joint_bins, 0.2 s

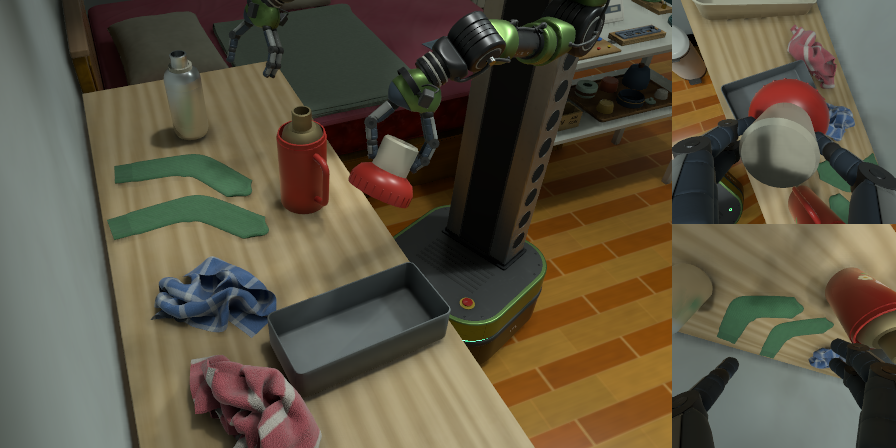R joints 10 -3 108 -31 -67 -101, 556 -336 288, 46 8 -88, -22 98 -2, 100, tips 0 -59 145, 12 58 147, -12 57 147. L joints -1 4 105 28 -54 120, 642 189 337, 50 11 -86, 63 -73 27, 57, tips 0 37 145, 12 -37 146, -12 -36 146. Torso joints 823. Base. Camera 1314 738 959, -52 -53 -67, -72 69 0

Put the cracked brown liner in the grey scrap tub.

104 111 137 110 135 170 202 128 128 128 128 128 128 128 128 128 128 128 128 128 128 128 85 128 128 128 128 128 128 128 128 128 128 128 128 128
